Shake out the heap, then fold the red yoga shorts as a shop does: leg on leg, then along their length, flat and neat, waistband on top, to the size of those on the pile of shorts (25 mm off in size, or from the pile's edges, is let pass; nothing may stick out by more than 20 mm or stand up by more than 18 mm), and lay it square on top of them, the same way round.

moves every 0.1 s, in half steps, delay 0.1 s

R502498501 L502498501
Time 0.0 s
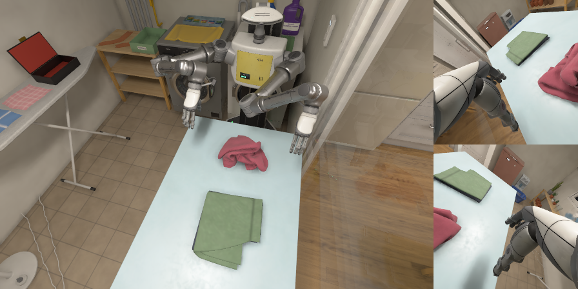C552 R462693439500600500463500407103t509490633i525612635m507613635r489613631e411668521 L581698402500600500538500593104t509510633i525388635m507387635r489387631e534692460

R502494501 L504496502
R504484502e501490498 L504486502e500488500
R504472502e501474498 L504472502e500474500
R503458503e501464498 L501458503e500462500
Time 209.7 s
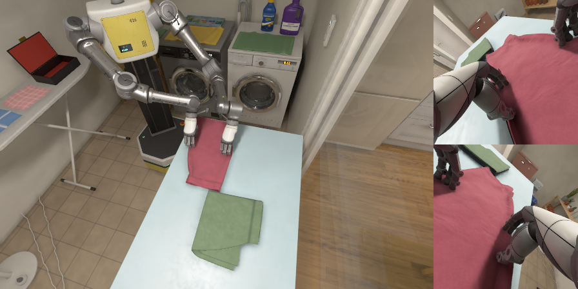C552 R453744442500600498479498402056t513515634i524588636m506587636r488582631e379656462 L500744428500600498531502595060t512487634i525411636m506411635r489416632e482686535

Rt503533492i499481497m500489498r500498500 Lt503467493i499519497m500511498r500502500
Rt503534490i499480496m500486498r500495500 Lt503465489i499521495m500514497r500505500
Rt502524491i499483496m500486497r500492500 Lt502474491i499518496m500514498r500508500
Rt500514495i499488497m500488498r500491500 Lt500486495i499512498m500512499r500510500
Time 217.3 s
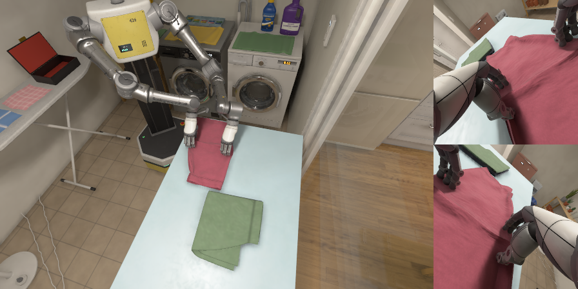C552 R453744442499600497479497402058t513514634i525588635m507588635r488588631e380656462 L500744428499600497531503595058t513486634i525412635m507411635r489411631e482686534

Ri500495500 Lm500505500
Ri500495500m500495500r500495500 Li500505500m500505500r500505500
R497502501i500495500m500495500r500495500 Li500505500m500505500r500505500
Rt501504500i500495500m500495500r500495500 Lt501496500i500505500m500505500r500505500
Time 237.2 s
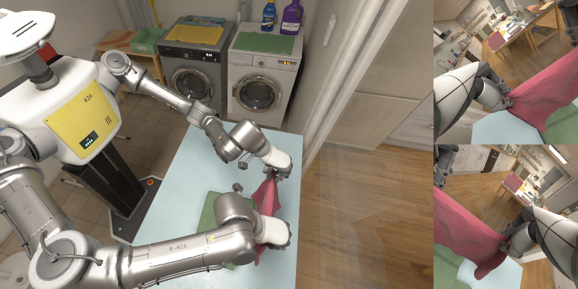C552 R530669290506600498599494485002t516534634i525552635m502554637r488551632e418616267 L541669338507600499404507526002t516466635i525449635m509446637r489447632e471661412

Rt505537483 Lt505459481
Rt505537483 Lt505459481
Rt505537483 Lt505458481
Rt505537484 Lt505458481
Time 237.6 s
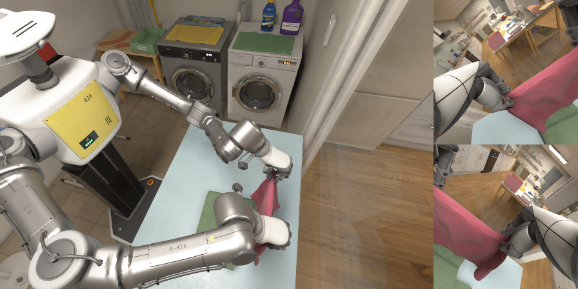C552 R530669290506600498599494485002t516534634i525552635m502554637r488551632e418616267 L541669338507600499404507526002t516466635i525449635m509446637r489447632e471661412

Rt505537484 Lt505458481
Rt505537483 Lt505459481
Rt505537483 Lt505459481
Rt505537483 Lt505458481
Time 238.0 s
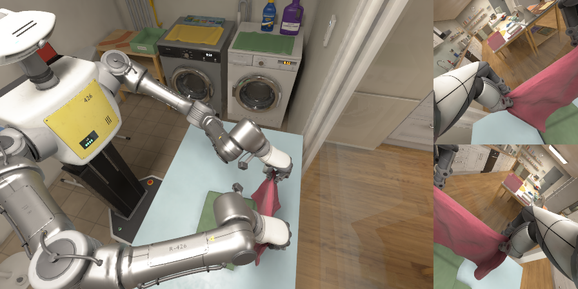C552 R530669290506600498599494485002t516535634i525552635m502554637r488551632e418616267 L541669338507600499404507526002t516466635i525449635m509446637r489447632e471661412

R499498502t505537483 L499498502t505458481
R506498500500502496500t505537483 L509498499498500495500t505458481
R514496497499502491500t505537483 L520498498497502492500t505459481
R521498496498502490500t505537483 L527500498498502490500t505459481
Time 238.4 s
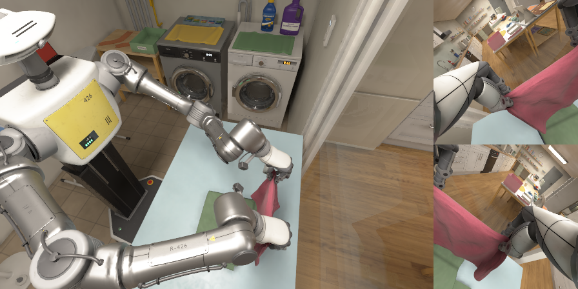C552 R530669290507600498598492484002t516535634i525552635m502554637r488551632e418616268 L542669337508600498404508526002t516466635i525449635m509446637r489447632e471661412

R524500495496500490500t504537483 L527500498498502490500t505458481
R524502495496500490500t504537483 L527502498498500490500t505458481
R522504494498500490500t504537483 L527504498496500488500t505459481
R522506494498502490500t504537483 L525506497496502490500t505459481
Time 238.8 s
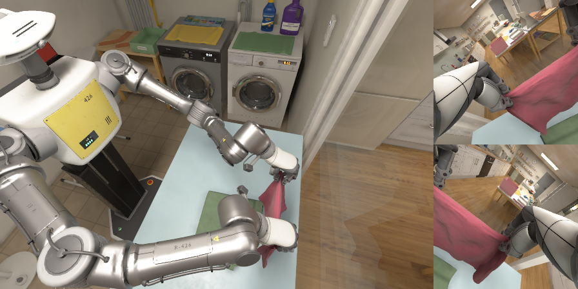C552 R536670288514599496598485483002t516535634i525552635m502554637r488551632e420617270 L548670336514599497405515527002t516466635i525449635m509446637r489447632e472660412

R520508493498502490500t504537483 L524508499498502490500t505459481
R518508494497500492500t504537483 L522508500499500493500t505459481
R515510495498500495500t504537483 L517512501498500495500t505459481
R510514496t504536483 L514514502t505459481
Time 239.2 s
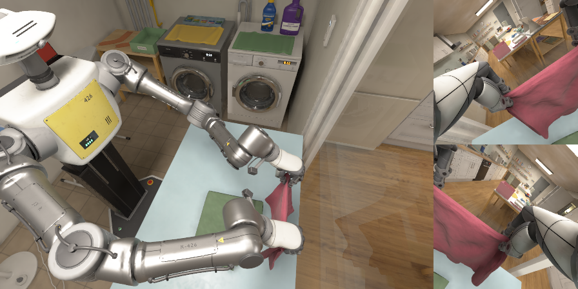C552 R542672287520598495596479483002t516535634i525552635m502554637r488551632e422619272 L554672335520598495406521527002t516466635i525449635m509446637r489447632e472660412

R508520497499500497500t504536483 L512520503t505459481
R505526498t504536483 L508528501501500498500t505459481
R503534497t504536483 L506536502t505459481
R501538498t504536483 L503538503t505459481
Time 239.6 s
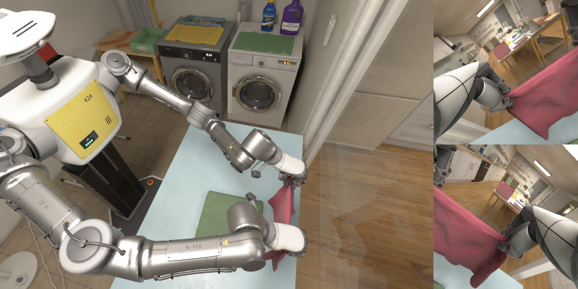C552 R545677286522598495596478483002t516535634i525552635m502554637r488551632e424623275 L557677334522597494406522527002t516466635i525449635m509446637r489447632e471661412

R496536500t504536483 L498536506t505459481
R486534503t504536483 L488536508t505459481
R476534505t504536483 L479536509t505459481
R470532505t504536483 L475534509t505459481
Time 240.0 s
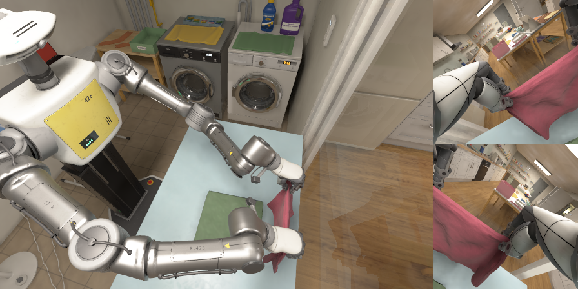C552 R545685286522597495596478483002t516535634i525553635m502554637r488551632e424627276 L557685334522597494406523527002t516466635i525448635m509446637r489447632e469665412

R468528504t504536483 L472530510t505459481
R468528504t504536483 L470528509t505459481e490520513
R467526506t504536483 L470528509t505459481
R467522506t504536483 L469526511t505459481
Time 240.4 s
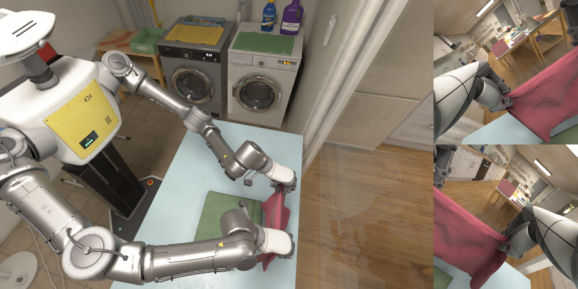C552 R539692287522597495596477483002t516535634i525553635m502554637r488551632e421629272 L552692335522597494407523527002t516466635i525449635m509446637r489447632e466671415

R465520507t504536483 L467524512t505459481
R462520508t504536483 L465520511t505459481
R460518507500498504500t504536483 L464518513501498503500t505459481
R462516508t504536483 L462516513t505459481
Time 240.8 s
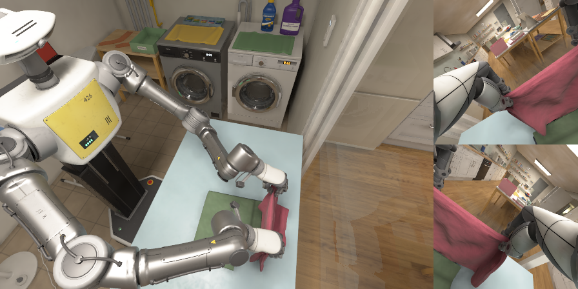C552 R533697289522597495596477483002t516535634i525553635m502554637r488551632e417630268 L546697337522597494407523527002t516466635i525449635m509446637r489447632e463676419

R463514506500498504500t504536483 L461516512500498504500t505459481
R460514507500498504500t504536483 L458516513502498505500t505459481
R458514507500498504500t504536483 L458516513502498505500t505459481
R458516507500498504500t504536483 L458516513502498505500t505459481
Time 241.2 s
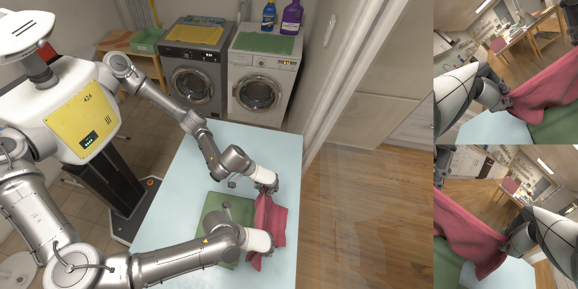C552 R526701290520598495597480484002t516535634i525553635m502554637r488551632e414631264 L538701339520598495406520526002t516466635i525449635m509446637r489447632e459681421

R458516508500498504500t504536483 L458516513t505459481
R458516508500498504500t504536483 L460518514501498503500t505459481e488518512
R458518508500500504500t504536483 L461518512501500503500t505459481
R458520507500500504500t504536483 L460520514t505459481
